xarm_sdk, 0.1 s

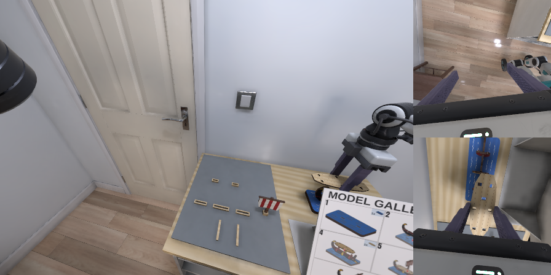R 426 -526 180, 0 1 -100, -93 36 0, 59. L 329 501 369, 0 0 -100, 0 -100 0, 128. Base. Camera 158 -10 592, 82 -9 -57, -11 -99 0
right.set_servo_cartesian([426.3, -526.1, 180.2, 179.7, 0.3, -110.8])
right.set_gripper_position(391)
left.set_servo_cartesian([329.0, 501.3, 368.5, 180.0, 0.0, 0.0])
left.set_gripper_position(850)
base.move(0.0, 0.0, 0.0)

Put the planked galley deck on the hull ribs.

right.set_servo_cartesian([418.4, -579.4, 171.2, 180.0, -0.2, -111.0])
right.set_gripper_position(312)
